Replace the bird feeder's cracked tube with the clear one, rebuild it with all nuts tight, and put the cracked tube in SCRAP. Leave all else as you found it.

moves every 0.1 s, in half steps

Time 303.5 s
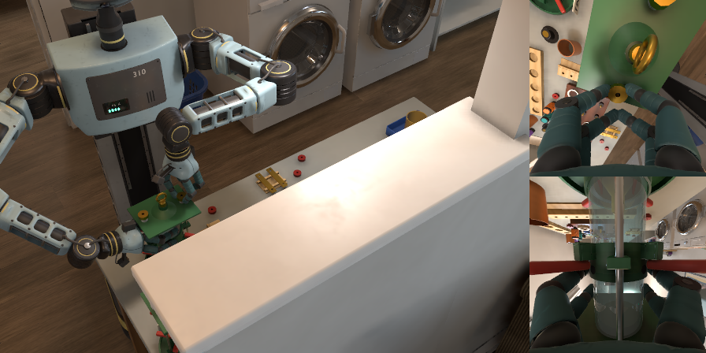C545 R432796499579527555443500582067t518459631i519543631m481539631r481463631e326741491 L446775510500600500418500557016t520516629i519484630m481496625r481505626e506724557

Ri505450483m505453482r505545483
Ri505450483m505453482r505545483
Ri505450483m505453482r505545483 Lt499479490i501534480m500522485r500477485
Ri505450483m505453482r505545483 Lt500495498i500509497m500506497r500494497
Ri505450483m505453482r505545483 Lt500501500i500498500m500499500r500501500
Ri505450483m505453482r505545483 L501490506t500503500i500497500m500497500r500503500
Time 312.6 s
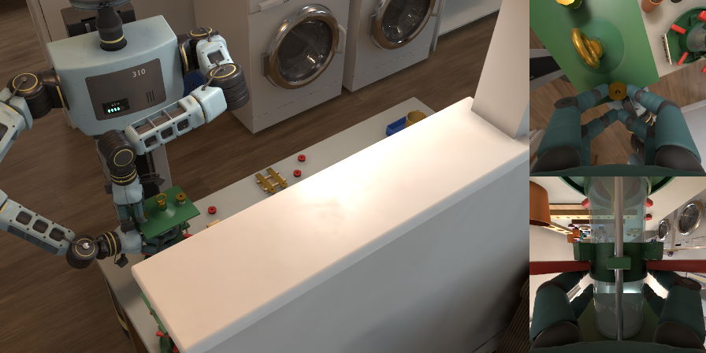C545 R431796498580527554444500583067t518459631i519543631m481539631r481463631e326741491 L416774491500600500508500400017t519516630i519483631m481495626r481505626e476714540

Ri504450483m504453482r504545483 L500496520500590500500
Ri504450483m504453482r504545483 L502496519500582500500
Ri504450483m504453482r504545483 L504496513500554500500
Ri504450483m504453482r504545483
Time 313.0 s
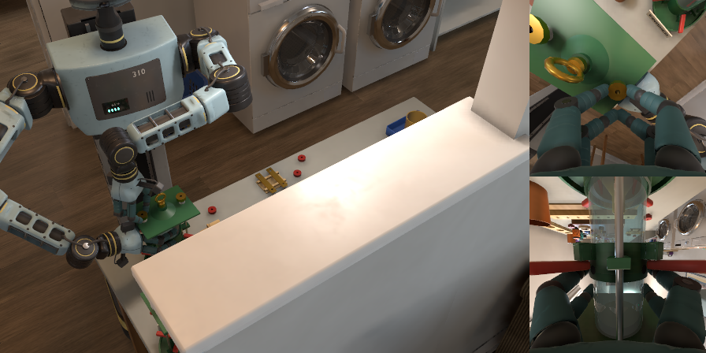C545 R431796498579527554444500583067t518459631i519543631m481539631r481463631e326741491 L416774493500600500467500406017t519516630i519483631m481495626r481505626e477715540

Ri504450483m504453482r504545483 Lt500469482i499547462
Ri504450483m504453482r504545483
Ri504450483m504453482r504545483
Ri504450483m504453482r504545483 Lt499471484i499544467m500530477r500470476
Ri504450483m504453482r504545483 L501496506t500486494i500523489m500515491r500485491
Ri504450483m504453482r504545483 Lt500501500i500499500m500499500r500501500
Ri504450483m504453482r504545483 Lt500502500i500497500m500498500r500503500
Ri504450483m504453482r504545483 Lt500503500i500495500m500496500r500504500
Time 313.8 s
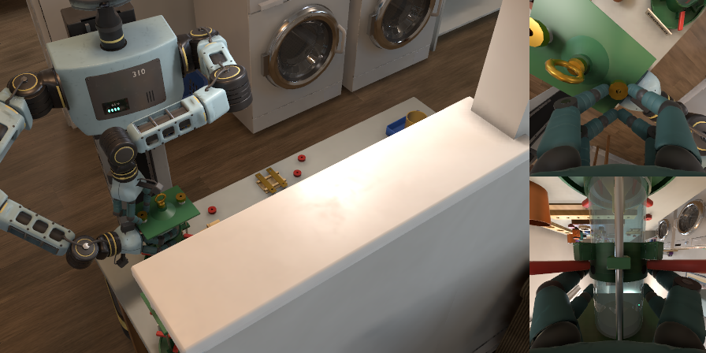C545 R431796498579527554444500583067t518459631i519543631m481539631r481463631e326741491 L416774493500600500465500406022t520519630i519481631m481493626r481507627e478715540

Ri504450483m504453482r504545483 L500498500500468500500t499505500i500494500m500490502r500510502
Ri504450483m504453482r504545483 L498498491500426500500t499506500m500488503r500512503
Ri504450483m504453482r504545483 L499500484500388500500t499505501m500488504r500512504
Ri504450483m504453482r504545483 L503500482500372500500t500500501i500499500m500491503r500509503
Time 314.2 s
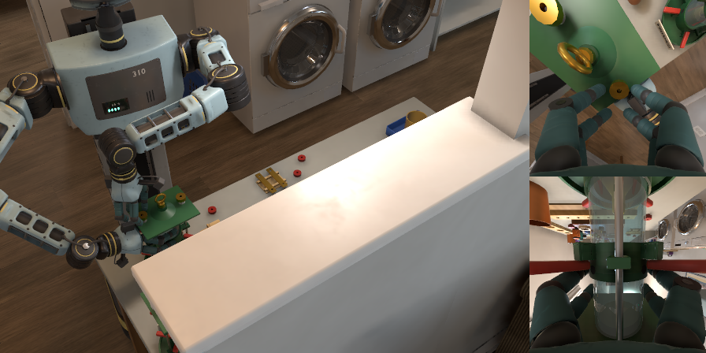C545 R431796498579527554444500583067t518459631i519543631m481539631r481463631e326741491 L416774492500600500498500400033t519526630i519476631m481482629r481518629e476715540

Ri504450483m504453482r504545483 L507500483500366500500m500494502r500506502
Ri504450483m504453482r504545483 L511498484498366500500
Ri504450483m504453482r504545483 L515498487498366500500
Ri504450483m504453482r504545483 L518498489498368500500
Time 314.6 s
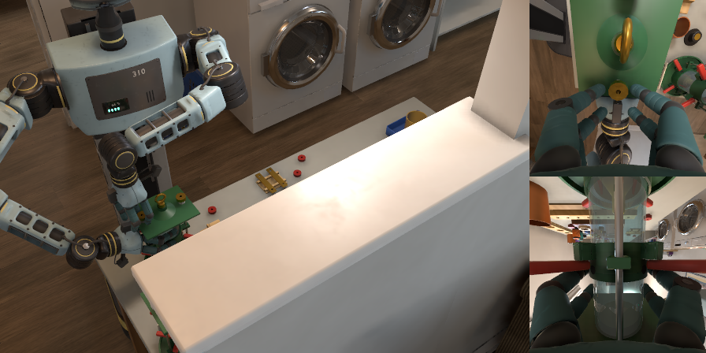C545 R431796498579527554444500583067t518459631i519543631m481539631r481463631e326741491 L418774488500600500570500429032t519524631i519476631m481477631r481523631e474713540

Ri504450483m504453482r504545483 L515498495500396500500m500499500r500501500
Ri504450483m504453482r504545483 L510498500500438500500
Ri504450483m504453482r504545483
Ri504450483m504453482r504545483 L502498502
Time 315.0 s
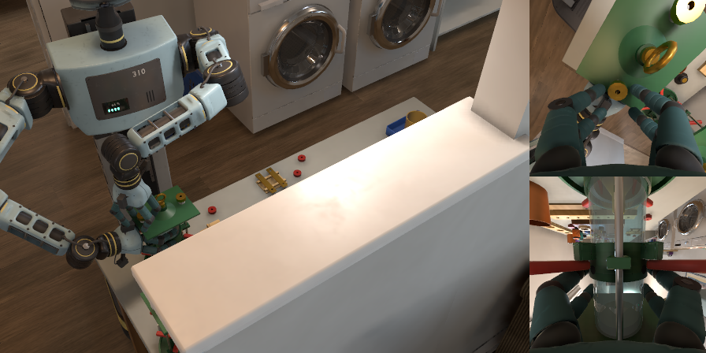C545 R431796498579527554444500583067t518459631i519543631m481539631r481463631e326741491 L419774487500600500595500467032t519524631i519476631m481476631r481524631e475712540

Ri504450483m504453482r504545483
Ri504450483m504453482r504545483
Ri504450483m504453482r504545483
Ri504450483m504453482r504545483
Ri504450483m504453482r504545483
Ri504450483m504453482r504545483 L502500502500496502500
Ri504450483m504453482r504545483 L502500500500494502500t500491500i500508500m500508500r500492500
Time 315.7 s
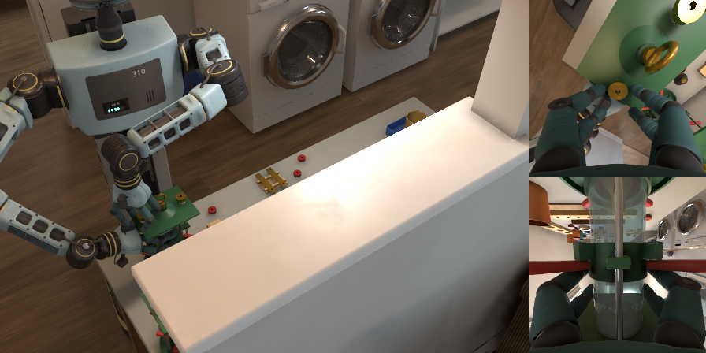C545 R431796498579527554444500583067t518459631i519543631m481539631r481463631e326741491 L419774487500600500595500469031t519524631i519476631m481476631r481524631e475712540

Ri504450483m504453482r504545483 Lt500488500i500512500m500512500r500488500
Ri504450483m504453482r504545483 L502500502t500496500i500505500m500504500r500496500
Ri504450483m504453482r504545483 Lt500490496i500516494m500515494r500484494
Ri504450483m504453482r504545483 Lt500477487i500535480m500531481r500469481
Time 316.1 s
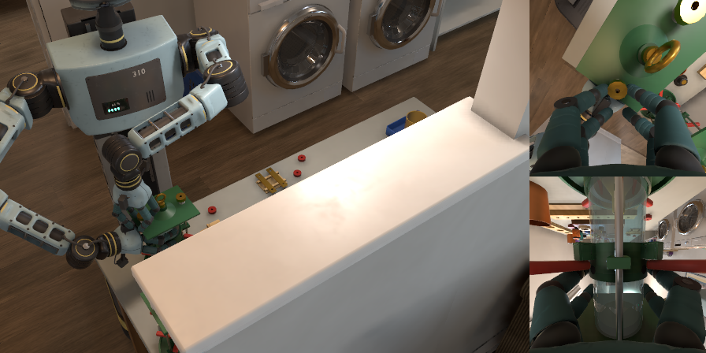C545 R431796498579527554443500583067t518459631i519543631m481539631r481463631e326741491 L419774487500600500595500470019t519517631i519482631m481489629r481511629e475712540

Ri504450483m504453482r504545483 L501500504500502500500t500467478i500546463m500542466r500458465
Ri504450483m504453482r504545483 Lt500468480i500545465m500532474r500468473
Ri504450483m504453482r504545483 Lt499467480i500547463m500533473r500467473
Ri504450483m504453482r504545483 Lr500468473
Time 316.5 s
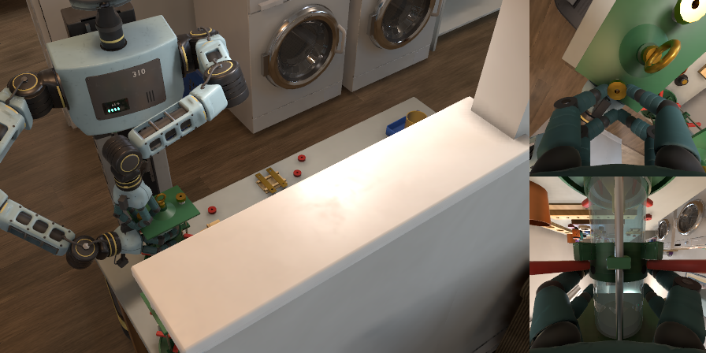C545 R431796498579527554443500582067t518459631i519543631m481539631r481463631e326741491 L419775487500600500595500469017t519516630i519483631m481495626r481505626e475712540

Ri504450483m504453482r504545483
Ri504450483m504453482r504545483
Ri504450483m504453482r504545483
Ri504450483m504453482r504545483
Ri504450483m504453482r504545483
Ri504450483m504453482r504545483
Ri504450483m504453482r504545483
Ri504450483m504453482r504545483
Ri504450483m504453482r504545483 L501496504
Ri504450483m504453482r504545483
Ri504450483m504453482r504545483
Ri504450483m504453482r504545483
Ri504450483m504453482r504545483
Ri504450483m504453482r504545483
Ri504450483m504453482r504545483
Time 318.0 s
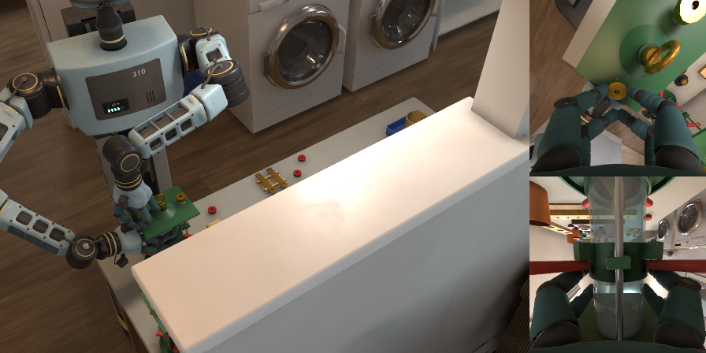C545 R431796498579527554443500582067t518459631i519543631m481539631r481463631e326741491 L420775487499600500595501470017t518516630i519483631m481495626r481505626e475712540

Ri504450483m504453482r504545483 L499496506500510500500
Ri504450483m504453482r504545483 L497496506500520500500
Ri504450483m504453482r504545483 L497496507500530500500
Ri504450483m504453482r504545483 L495496507500534500500
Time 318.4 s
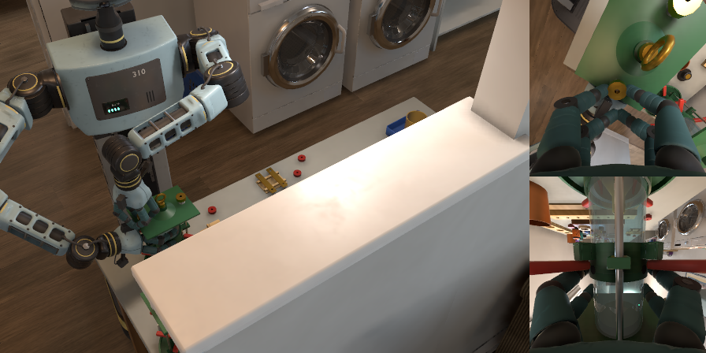C545 R431796498579527554443500582067t518459631i519543631m481539631r481463631e326741491 L419775487499600500591501459017t519516630i519483631m481495626r481505626e475712540

Ri504450483m504453482r504545483 L495496507500536500500
Ri504450483m504453482r504545483 L497496507500536500500
Ri504450483m504453482r504545483 L497496507498530500500
Ri504450483m504453482r504545483
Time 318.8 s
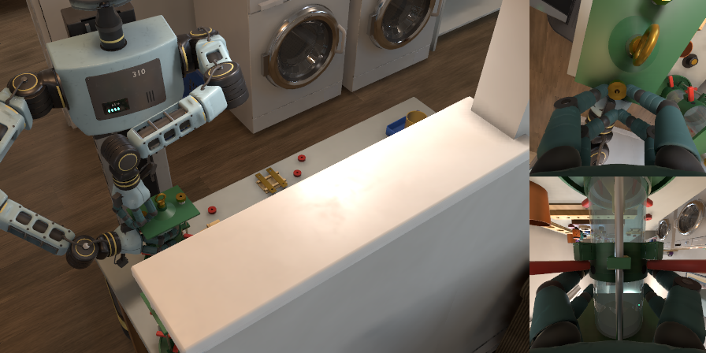C545 R431796498580527554444500583067t518459631i519543631m481539631r481463631e326741491 L418775487499600500582501443017t519516630i519483631m481495626r481505626e475713540

Ri504450483m504453482r504545483
Ri504450483m504453482r504545483
Ri504450483m504453482r504545483
Ri504450483m504453482r504545483
Ri504450483m503453482r504545483 L499496506500508498500t500468481i499547462m500532473
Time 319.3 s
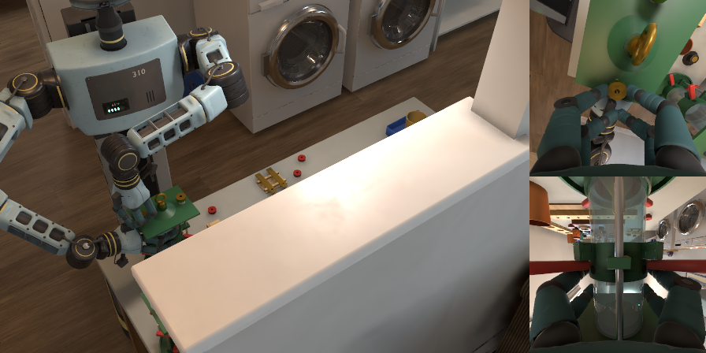C545 R431796498580527554444500583067t518459631i519543631m481539631r481463631e326741491 L418775487499600499581500442017t519516630i519483631m481495626r481505626e475713540

Ri504450483m503453482r504545483 L497496507500530498500
Ri504450483m503453482r504545483 L494496511500554498500
Rt500532494i504450483m503453482r504545483 L493496513500568500500
Ri504450483m503453482r504545483 L495496513500566500500
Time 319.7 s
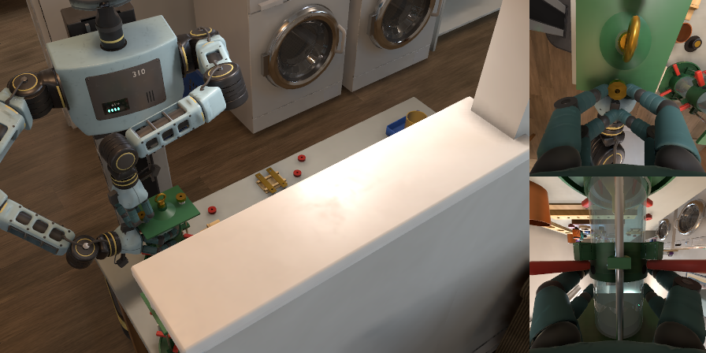C545 R431796498580527554444500583067t519459631i519543631m481539631r481463631e326741491 L417775488500600500565500424017t520516630i519483631m481495626r481505626e475714540

Ri504450483m503453482r504545483 L496496509500546500500
Ri504450483m503453482r504545483 L498496508
Ri504450483m504453482r504545483
Ri504450483m504453482r504545483
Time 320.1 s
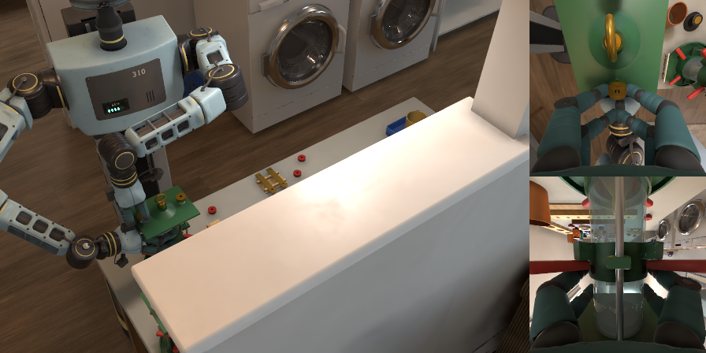C545 R431796498580527554444500583067t519459631i519543631m481539631r481463631e326741491 L417775489499600500549500413017t519516630i519483631m481495626r481505626e475714540

Ri504450483m504453482r504545483
Ri504450483m504453482r504545483 L501496506500502500500
Ri504450483m504453482r504545483 L500496508500522500500
Ri504450483m504453482r504545483 L497496514500550500500
Ri504450483m504453482r504545483 L499496518498574500500
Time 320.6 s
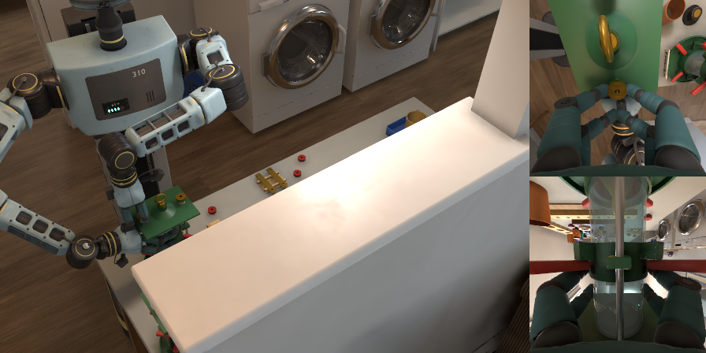C545 R431796498580527554444500583067t519459631i519543631m481539631r481463631e326741491 L416775489499600500539501408017t520516630i519483631m481495626r481505626e475715540

Ri504450483m504453482r504545483 L499496518498584500500
Ri504450483m504453482r504545483 L501496518498590498500
Ri504450483m504453482r504545483 L502496519500590498500
Ri504450483m504453482r504545483 L503496515500570498500
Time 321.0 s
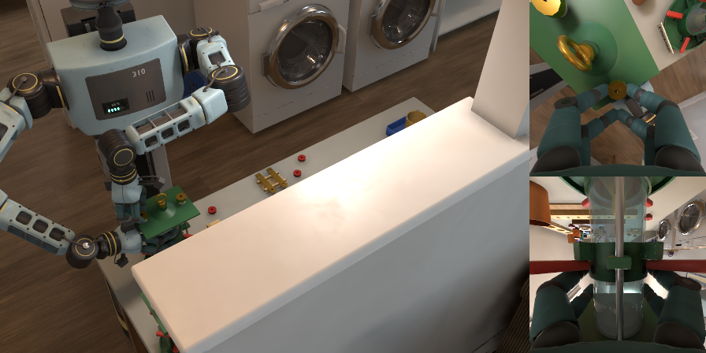C545 R431796498580527554444500583067t519459631i519543631m481539631r481463631e326741491 L416775492500600500490500400017t520516630i519483631m481495626r481505626e476716540

Ri504450483m504453482r504545483 L504496511500542500500
Ri504450483m504453482r504545483
Ri504450483m504453482r504545483
Ri504450483m504453482r504545483
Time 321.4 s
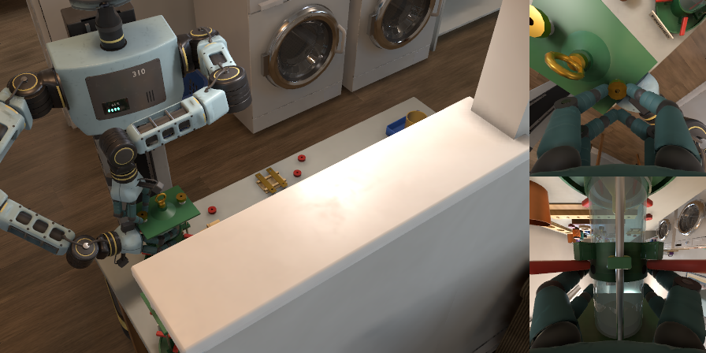C545 R431796498580527554444500583067t519459631i519543631m481539631r481463631e326741491 L416775493499600500473500404017t520516630i519483631m481495626r481505626e477716540

Ri504450483m504453482r504545483
Ri504450483m504453482r504545483 Lt499478489i500535478m500523484r500477484
Ri504450483m504453482r504545483 Lt500494498i500509497m500506497r500494497
Ri504450483m504453482r504545483 Lt500501500i500498500m500499500r500501500
Ri504450483m504453482r504545483 Lt500503500i500496500m500497500r500503500
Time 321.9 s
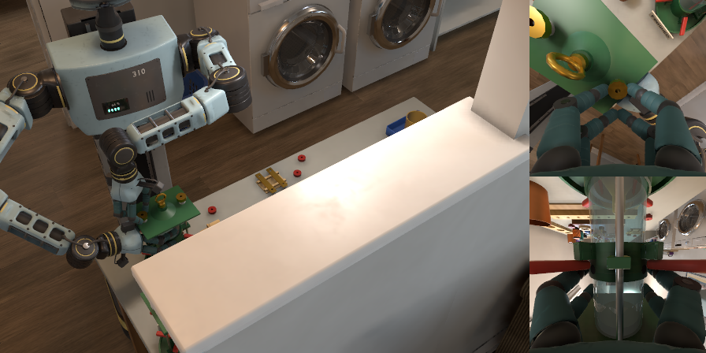C545 R431796498580527554444500583067t519459631i519543631m481539631r481463631e326741491 L416774493499600500473500404022t520519631i519481631m481493627r481507627e477716540

Ri504450483m504453482r504545483 L502496500498486500500t499505500i500494500m500492501r500508501
Ri504450483m504453482r504545483 L499498494500444500500t499506500i500494500m500488503r500512503
Ri504450483m504453482r504545483 L499498485500400500500t499505500i500497500m500487503r500513503e484490497
Ri504450483m504453482r504545483 L501500482500372500500t499502500m500490503r500510503e482488497
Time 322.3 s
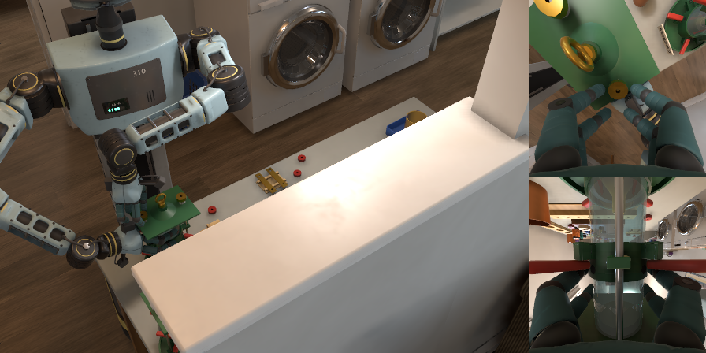C545 R431796498579527555443500582067t519459631i519543631m481539631r481463631e326741491 L416774491499600500508500400033t519525631i519476631m481482629r481518629e476715540

Ri504450483m504453482r504545483 L508498481500362500500m500493502r500507502e486484499
Ri504450483m504453482r504545483 L511498484500360500500
Ri504450483m504453482r504545483 L517498487500360500500m500497501
Ri504450483m504453482r504545483 L518498489500360500500
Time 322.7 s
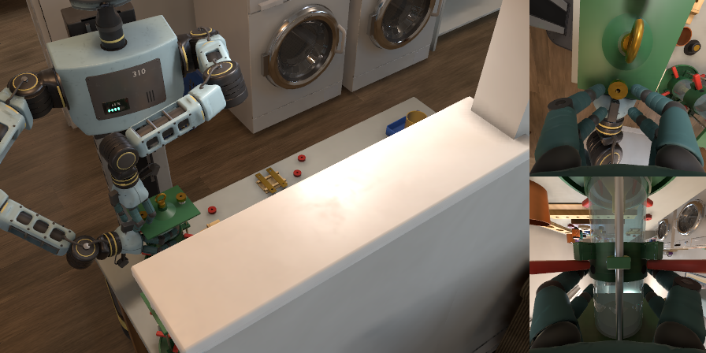C545 R431796498579527555443500582067t519459631i519543631m481539631r481463631e326741491 L418774488500600500579500438033t519525631i519476631m481477631r481523631e474713540

Ri504450483m504453482r504545483 L520500494500372500500
Ri504450483m504453482r504545483 L515498497500412500500r500501500
Ri504450483m504453482r504545483 L508498502
Ri504450483m504453482r504545483 L502498502500486500500
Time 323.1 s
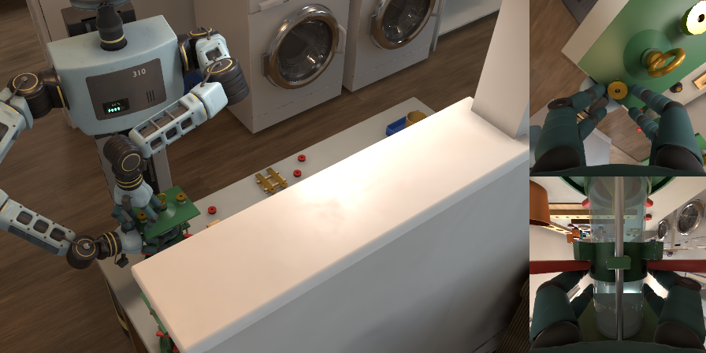C545 R431796498579527555443500582067t519459631i519543631m481539631r481463631e326741491 L420774487500600500598500482033t519525631i519476631m481476631r481524631e475711540

Ri504450483m504453482r504545483
Ri504450483m504453482r504545483
Ri504450483m504453482r504545483
Ri504450483m504453482r504545483
Ri504450483m504453482r504545483
Ri504450483m504453482r504545483 L503500505498496500500
Ri504450483m504453482r504545483 L503500505498492500500t500499500i500502500m500502500r500498500
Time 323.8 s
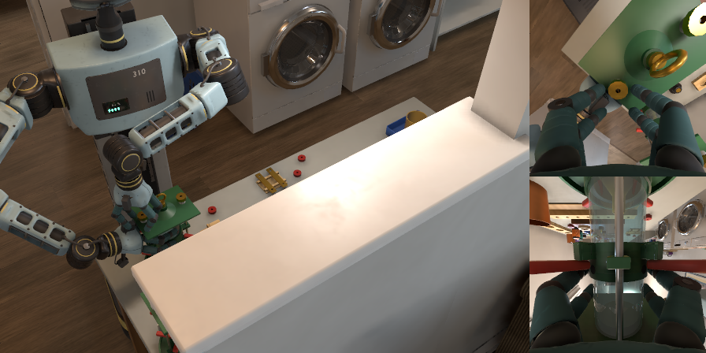C545 R431796498579527555443500582067t519459631i519543631m481539631r481463631e326741491 L420774487500600500599500484033t519525631i519476631m481476631r481524631e475711540

Ri504450483m504453482r504545483 L503500505500490500500t500489500i500512500m500512500r500489500
Ri504450483m504453482r504545483 L501500504500494500500r500489500
Ri504450483m504453482r504545483 Li500508500m500505500r500492500
Ri504450483m504453482r504545483 Lt500491496i500517492m500515493r500485493
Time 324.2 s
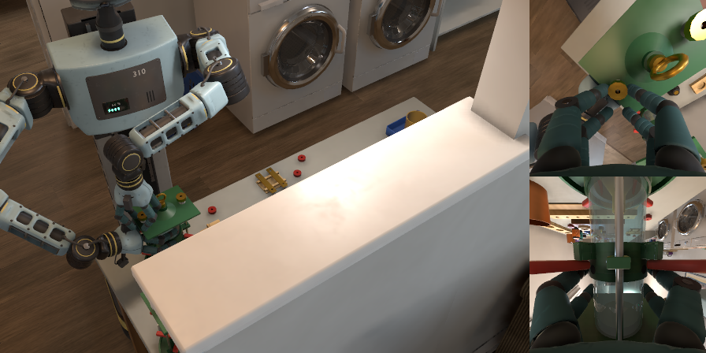C545 R431796498579527555443500582067t519459631i519543631m481539631r481463631e326741491 L420774487500600500599500487020t519518631i519482632m481486631r481514631e475711541

Ri504450483m504453482r504545483 Lt500479488i500535478m500530480r500470480
Ri504450483m504453482r504545483 Lt500469480i500546463m500540466r500461467
Ri504450483m504453482r504545483 L502498502i500545465m500532473r500469474
Ri504450483m504453482r504545483 L502496502500502500500t499468481i500546464m500533472r500468473
Ri504450483m504453482r504545483 Lm500533473
Ri504450483m504453482r504545483
Ri504450483m504453482r504545483
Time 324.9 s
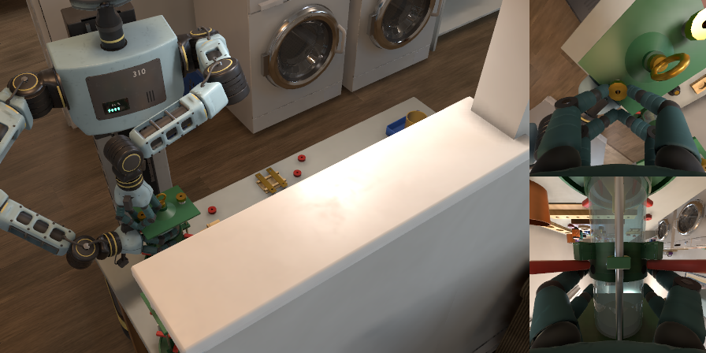C545 R431796498579527555443500582067t519459631i519543631m481539631r481463631e326741491 L420775487500600500599500487017t518517629i519484631m481495626r481505626e475711540

Ri504450483m504453482r504545483
Ri504450483m504453482r504545483
Ri505450483m504453482r504545483
Ri505450483m504453482r505545483 L501498504500504500500
Ri505450483m504453482r505545483 L499498504500514500500
Ri505450483m504453482r505545483 L497498504500526500500
Ri505450483m504453482r505545483 L495496503500534500500
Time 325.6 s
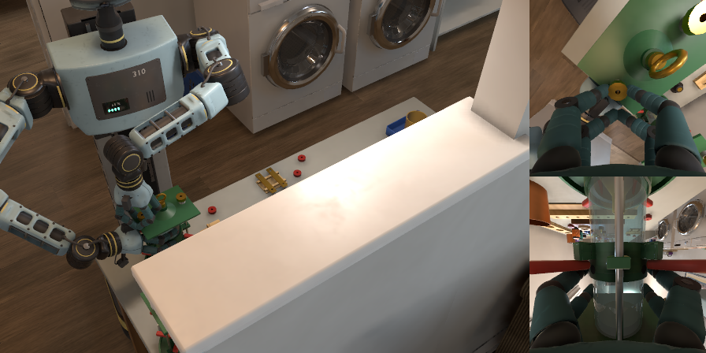C545 R431796498579527555443500582067t519459631i519543631m481539631r481463631e326741491 L420775487499600500598501479017t519517629i519483631m481495626r481505626e475711540

Ri505450483m505453482r505545483 L495496505498536500500
Ri505450483m505453482r505545483 L495498505498538498500
Ri505450483m505453482r505545483 L495498505500534498500
Ri505450483m505453482r505545483 L499498506500524498500
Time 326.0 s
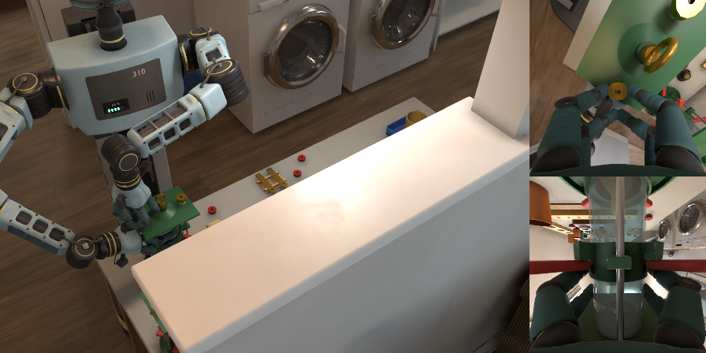C545 R431796498580527554444500583067t519459631i519543631m481539631r481463631e326741491 L419775487500600500592500461018t520517629i519483631m481495626r481505626e474712540

Ri505450483m505453482r505545483 L501498504500514500500
Ri505451483m505453481r505545482 Lt499469482i500547462m500533472
Ri505450483m505453482r505545483
Ri505450483m505453481r505545482
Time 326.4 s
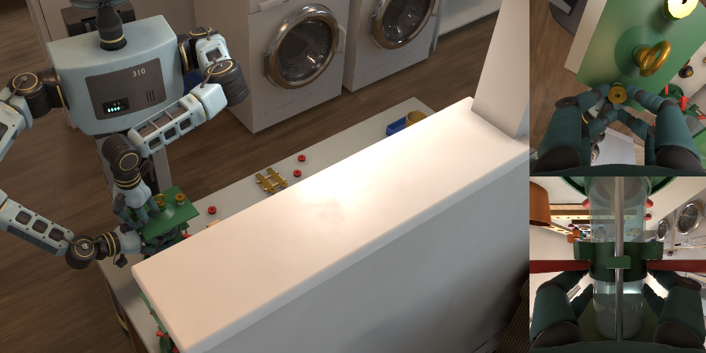C545 R431796498579527555443500582067t519459631i519543631m481539631r481462631e326741491 L419775488500600500590500457015t519515629i519484631m481495626r481505626e475712540

Ri505451484m505453482r505545483
Ri505451484m505453482r505545483
Ri505451484m505453482r505545483
Ri505450483m505453481r505545482
Ri505450483m505453481r505545482
Ri505451484m505453482r505545483
Ri505451484m505453482r505545483 L500496500500502500500
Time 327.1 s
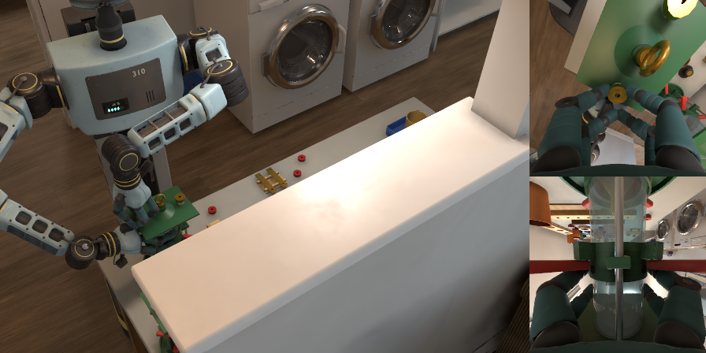C545 R431796498579527555443500582067t519459631i519543631m481539631r481462631e326741491 L419775488500600500590500456015t519515629i519484631m481495626r481505626e475712540

Ri505451483m505453481r505545482 L498496500500516500500
Ri505450483m505453481r505545482 L494496499498532500500
Ri505450483m505453481r505545482 L494496499498532500500
Ri505450483m505453481r505545482
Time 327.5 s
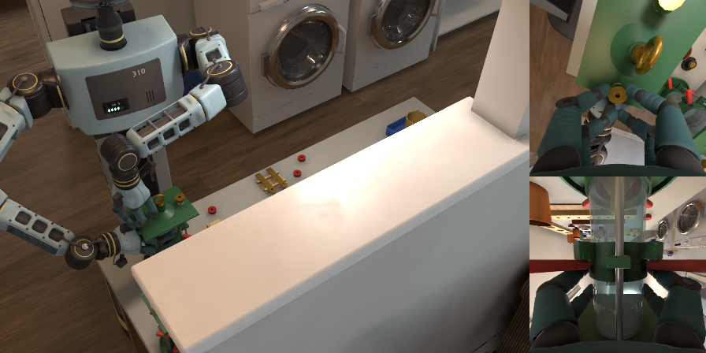C545 R431796497579527554444499583067t519459631i519543631m481538631r481462631e326741491 L418775488500600500583500445015t519515629i519484631m481495626r481505626e474712540

Rt499533494i505451483m505454482r505545482 L498496498
Ri505451483m505454482r505545482
Ri505451483m505454482r505545482
Ri505451484m505454482r505545483
Ri505451484m505454482r505545483
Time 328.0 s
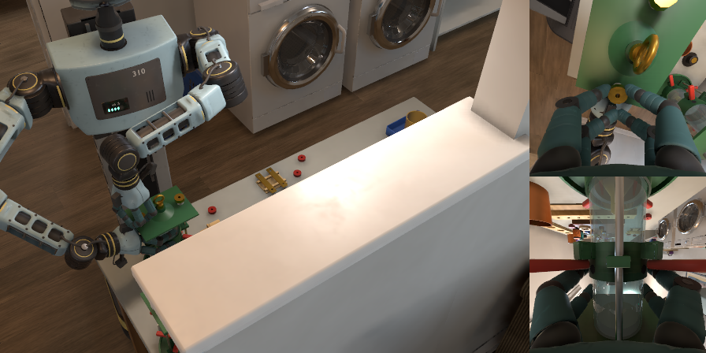C545 R431796497579527554444499583067t519459631i519542631m481538631r481462631e326741491 L418775487500600500582500442015t520515629i519484631m481495626r481505626e474713540

Ri505451484m505454482r505546483
Ri505451483m505454481r505546482 L500494498t499483492i500530483m500521487r500480487
Ri505451483m505454481r505546482 L500486498t500498499i500503499m500502499r500498499
Ri505451483m505454482r505546482 L500478500t500502500i500498500m500498500r500502500
Ri505451483m505454482r505546482 L500470500t500503500i500497500m500496500r500504500
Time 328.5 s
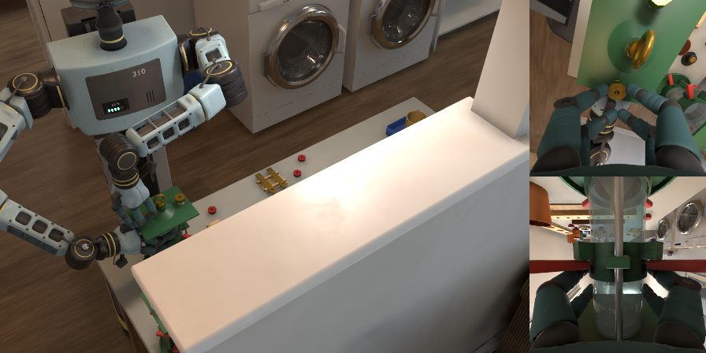C545 R431796498579527555443499582067t519459631i519542631m481538631r481462631e326741491 L418773487500600500582500442022t520518629i519480632m481493627r481507626e474712540

Ri505451484m505454482r505545483 L500470502500498500500t499506500i500494499m500489501r500510501
Ri505451483m505454482r505545482 L502478502500492500500t499507501i500494499m500487503r500513503
Ri505451484m505454482r505545483 L506486503500474500500t499505501i500495500m500487503r500513504
Ri505451484m505454482r505545483 L510488502500446500500m500490503r500510503
